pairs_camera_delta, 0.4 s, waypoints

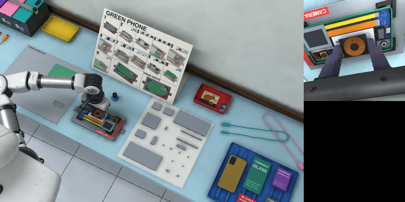R -233 49 1799, -4 51 86, -89 -41 21, 45. Base. Camera 1627, 4 -50 -86

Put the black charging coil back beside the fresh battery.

position x=-1 y=+4 z=+7 rotation rx=+0.4 ry=-0.1 rz=+0.1 grip=-10 | base forward=+0 left=+0 turn_left=+0.0
